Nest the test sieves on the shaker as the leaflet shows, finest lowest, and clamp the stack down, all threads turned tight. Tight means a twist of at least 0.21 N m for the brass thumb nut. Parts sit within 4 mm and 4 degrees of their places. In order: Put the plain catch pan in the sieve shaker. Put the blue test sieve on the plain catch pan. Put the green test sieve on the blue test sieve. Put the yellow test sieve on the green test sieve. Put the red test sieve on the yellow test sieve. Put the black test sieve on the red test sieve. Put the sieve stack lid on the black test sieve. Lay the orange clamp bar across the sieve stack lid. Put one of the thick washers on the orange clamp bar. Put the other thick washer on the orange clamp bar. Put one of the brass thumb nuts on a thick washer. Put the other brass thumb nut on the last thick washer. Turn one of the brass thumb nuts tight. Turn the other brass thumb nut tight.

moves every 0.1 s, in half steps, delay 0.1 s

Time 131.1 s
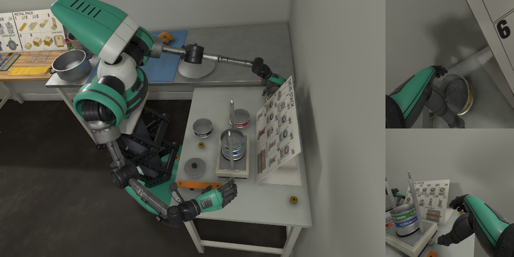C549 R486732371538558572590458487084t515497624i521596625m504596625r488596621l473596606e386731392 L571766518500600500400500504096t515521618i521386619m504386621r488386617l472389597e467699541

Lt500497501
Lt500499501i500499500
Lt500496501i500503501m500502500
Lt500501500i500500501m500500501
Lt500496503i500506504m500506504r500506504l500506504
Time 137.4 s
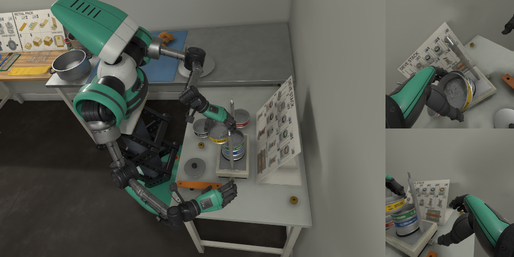C549 R486732371538558572590458487084t515497624i521596625m504596625r488596621l473596606e386731392 L494722430500600501402499519096t515513622i520393623m504394625r488399622l472399604e469689518

L555504495
L535502499
L518500499
L509500502t498477504m501507501r501503500
hold
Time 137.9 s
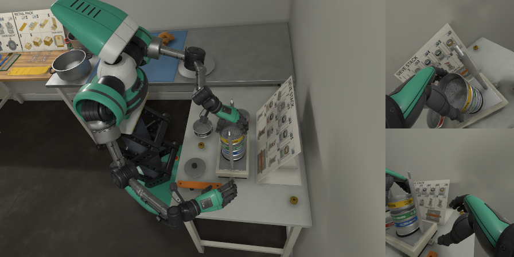C549 R486732371538558572590458487084t515497624i521596625m504596625r488596621l473596606e386731392 L502723429500600500402500519096t515513622i520393623m504395625r488399622l472399604e469688518

hold
hold
L500500500
L501504502
L501508502
L501510504
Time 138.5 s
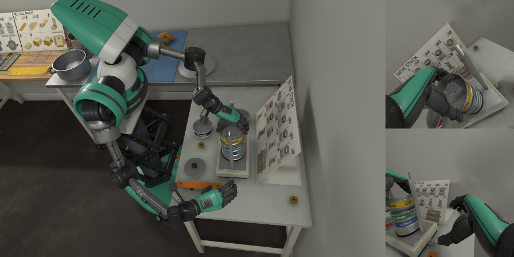C549 R486732371538558572590458487084t515497624i521596625m504596625r488596621l473596606e386731392 L502724429500600500402500519096t514513622i520393623m504394625r488399622l472399604e469689518

L501510502
L501508502
L501508502
L501508502
L500510500
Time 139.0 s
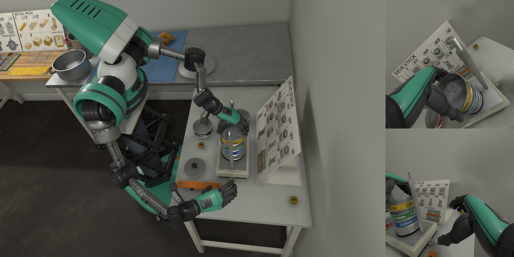C549 R486732371538558572590458487084t515497624i521596625m504596625r488596621l473596606e386731392 L503727429500600500402500519096t514513622i520393623m504394625r488399622l472399604e469690519

L502510499
L502510499
L502508499
L502508499
hold
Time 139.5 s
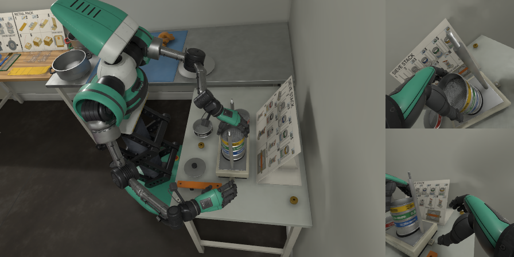C549 R486732371538558572590458487084t515497624i521596625m504596625r488596621l473596606e386731392 L503729429500600500402500519096t514514622i520393623m504395625r488399622l472399604e468691518

L500500500
hold
L500500500
hold
Lt500478504i499515504m500507501r501504501
hold
